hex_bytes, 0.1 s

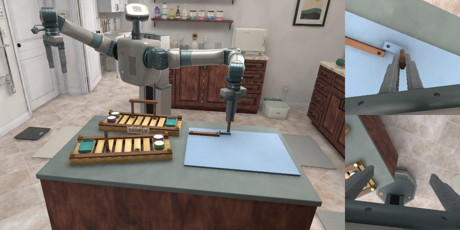R -596 318 1300, 0 100 0, -75 0 66, 128. L 310 537 1178, 0 100 0, 92 0 39, 14. Base. Camera 636, 1 40 91, 100 -2 0

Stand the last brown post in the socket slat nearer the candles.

8008008008008008000007FB7FB7E7800800800FFF800800800
